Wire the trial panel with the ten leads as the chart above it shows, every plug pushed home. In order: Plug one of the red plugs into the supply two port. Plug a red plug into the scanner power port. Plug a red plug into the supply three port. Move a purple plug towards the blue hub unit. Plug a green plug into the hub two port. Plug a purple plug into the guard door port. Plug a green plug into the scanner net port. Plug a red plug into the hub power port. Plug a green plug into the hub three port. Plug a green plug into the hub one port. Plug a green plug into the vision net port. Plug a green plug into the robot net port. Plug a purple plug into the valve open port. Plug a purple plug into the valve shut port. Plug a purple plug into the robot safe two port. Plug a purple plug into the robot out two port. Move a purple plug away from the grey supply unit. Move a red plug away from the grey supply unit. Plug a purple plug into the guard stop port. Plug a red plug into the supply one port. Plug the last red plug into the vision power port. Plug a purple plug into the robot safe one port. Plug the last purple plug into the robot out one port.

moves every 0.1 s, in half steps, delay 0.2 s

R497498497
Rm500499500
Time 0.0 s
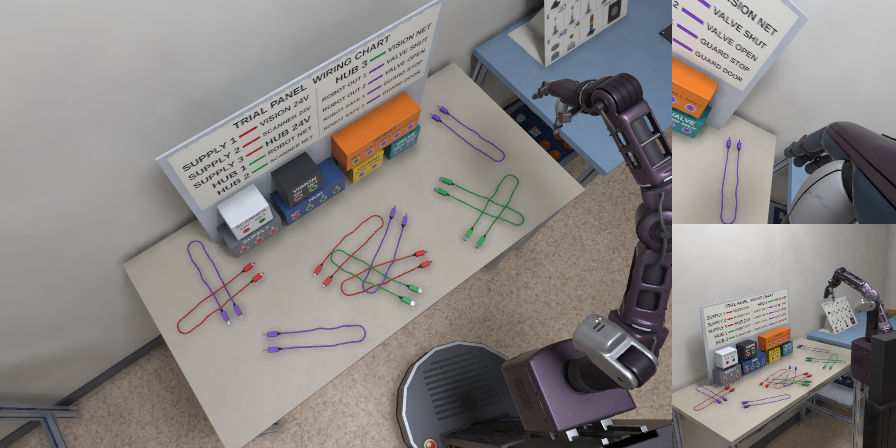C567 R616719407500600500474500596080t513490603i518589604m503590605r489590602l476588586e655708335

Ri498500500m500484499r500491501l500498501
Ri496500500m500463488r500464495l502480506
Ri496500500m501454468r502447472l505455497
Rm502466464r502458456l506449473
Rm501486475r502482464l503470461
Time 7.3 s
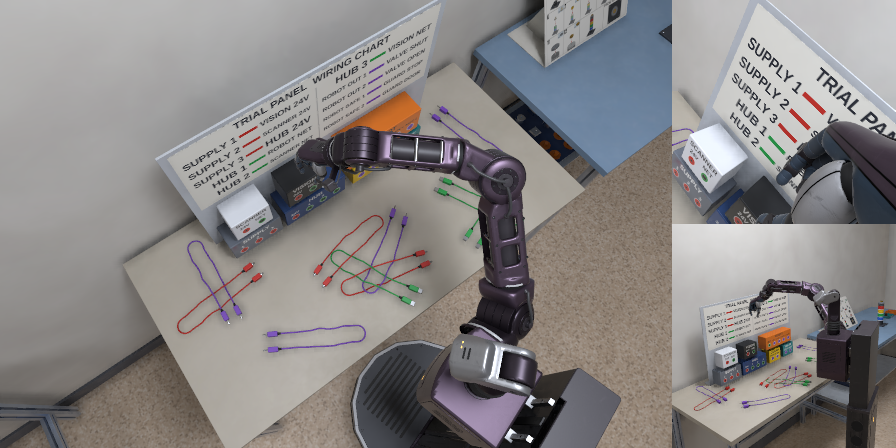C567 R485731371485598490421495561016t512519605i513559605m505536562r492534555l482533550e577699357

R511624480483496516500
R510622481482496514500e527578550
R510624481481496512500e520578544
R508626482481496512500
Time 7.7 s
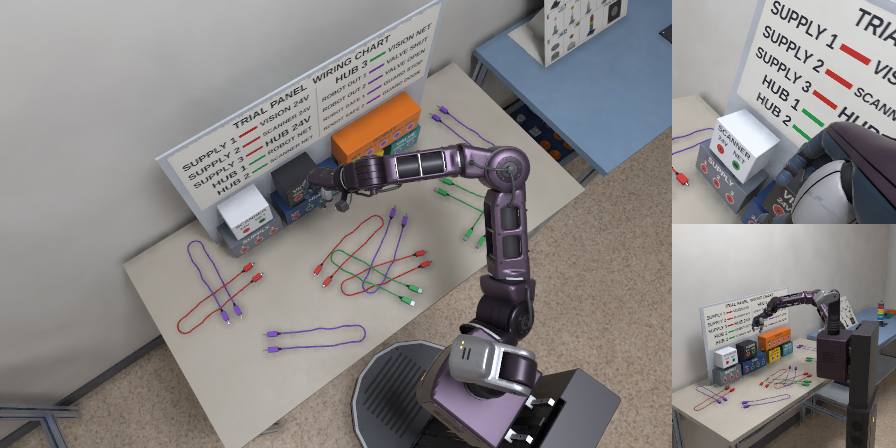C567 R486755367476595478420493560016t512519605i513559605m505536562r492534555l482533550e583711367

R508626482481496512500e514586535
R510626481483496511500
R510624483482496509500
R510624481480496510500
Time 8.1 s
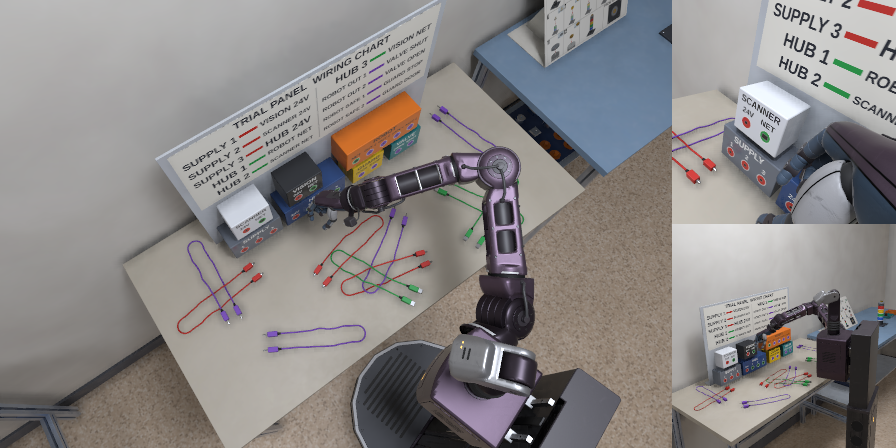C567 R488779364470589466419495558016t512519605i513559605m505536562r492534555l482533550e585728374

R508624484480496508500
R508620484481496508500
R507614484481496508500
R505588487485498506500
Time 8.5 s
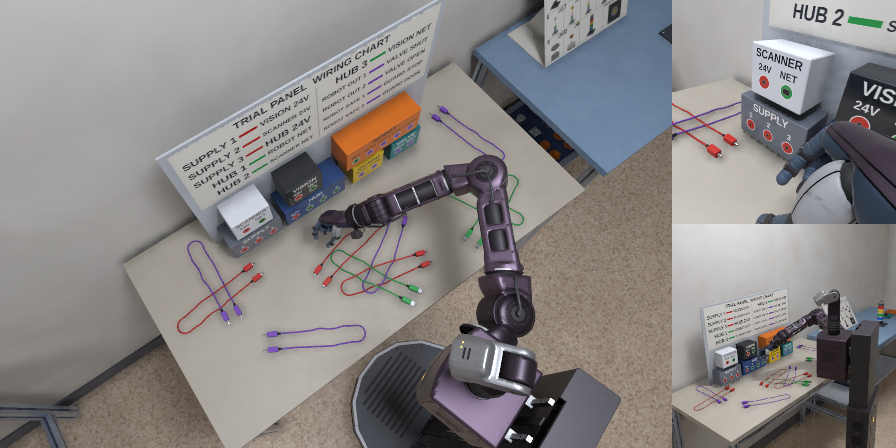C567 R489804360466582454417498556016t512519605i513559605m505536562r492534555l482533550e585744377

R505560491491500504500
R502528495496500502500
hold
R498500496500500500500
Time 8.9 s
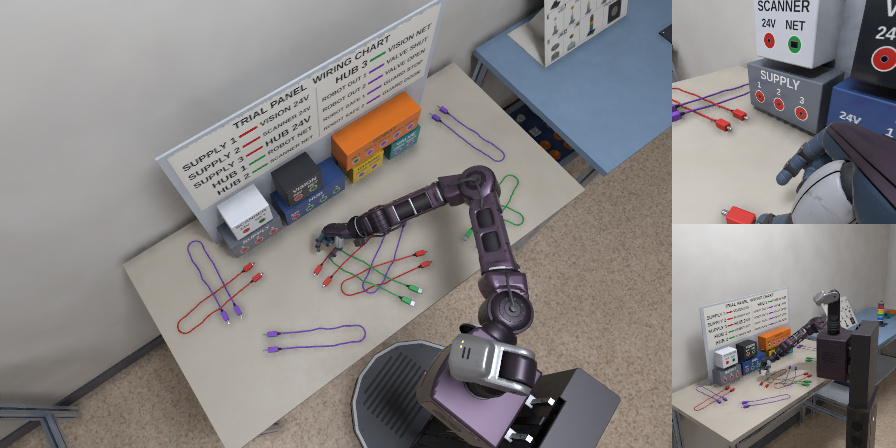C567 R490817358465577447417500555016t512519605i513559605m505536562r492534555l482533550e585755377

hold
hold
R496506491
R491518482498500501500
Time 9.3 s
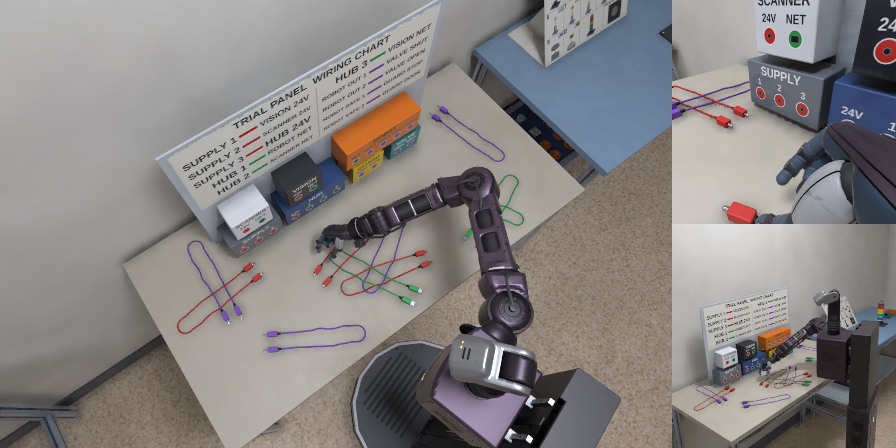C567 R490817358465577447417500555016t512519605i513559605m505536562r492534555l482533550e585755377

R483532470
R477542466497502503500
R481542469
R489538479
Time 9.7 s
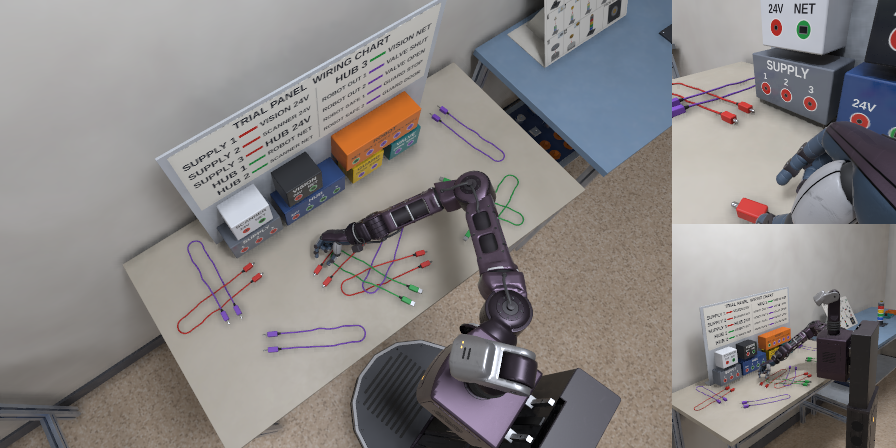C567 R488822355465576446417500555016t512519605i513559605m505536562r492534555l482533550e583759377

R495526489
R497516493
R498506496
hold
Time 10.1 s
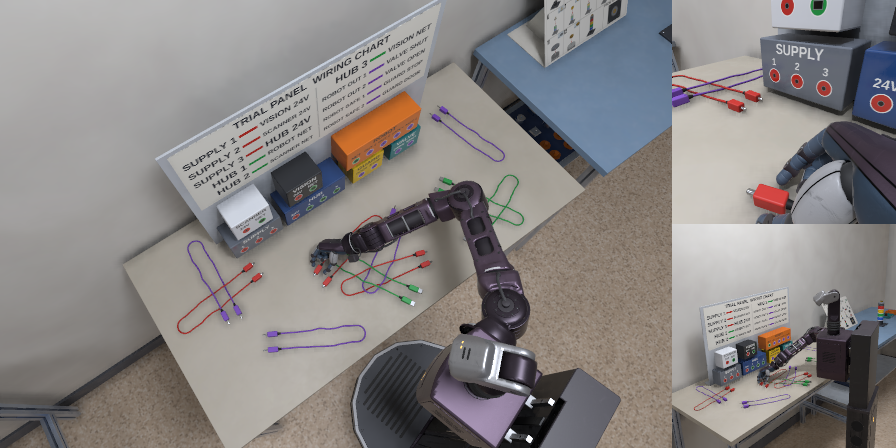C567 R486828351463576446417500556016t512519605i513559605m505536562r492534555l482533550e581769375

hold
Rt500506500i499495500
hold
Rt500506500i500494500
Rt500505500i501494500
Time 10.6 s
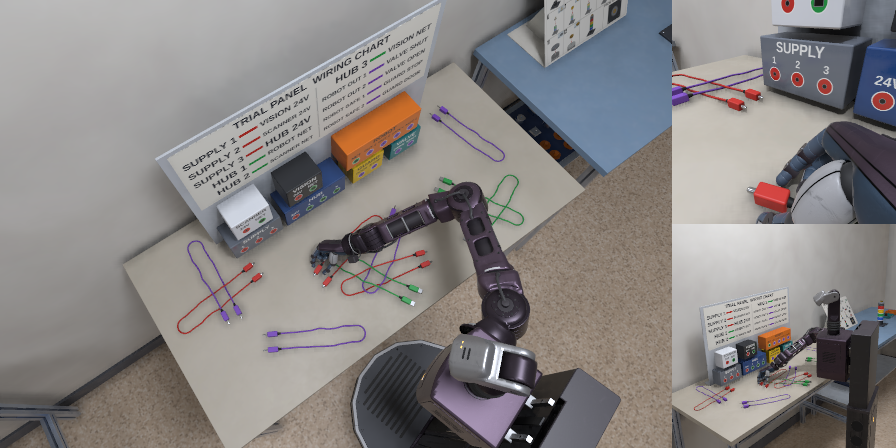C567 R486829351463576446417500556010t513523605i512556606m505536562r492534555l482533550e581769374

Rt500505500i501494500
Rt500505500i501494500
Rt500502499i500497499
Rt500506498i501493497m500500499r500500499l500500499
